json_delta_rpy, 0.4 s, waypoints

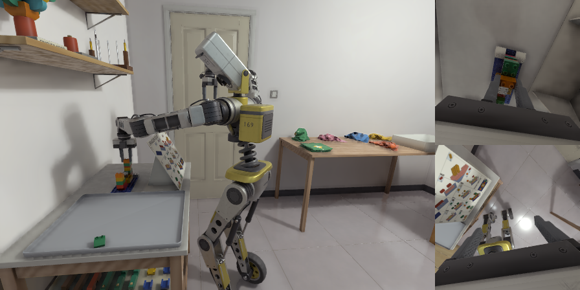R 341 -206 466, 0 0 -100, 0 -100 0, 110. L 573 273 127, 1 -1 -100, -76 -65 0, 30. Base. Camera -447 936 503, 52 -82 -25, -84 -54 1

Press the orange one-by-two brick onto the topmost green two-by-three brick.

{"right": {"position": {"x": 3.6, "y": 2.0, "z": 0.1}, "rotation": {"roll": -0.1, "pitch": 0.3, "yaw": 0.0}}, "left": {"position": {"x": 0.0, "y": 0.0, "z": -4.0}, "rotation": {"roll": -0.1, "pitch": 0.2, "yaw": 0.0}, "grip": 0.40}, "base": {"forward": 0.1, "left": 0.0, "turn_left": 0.0}}
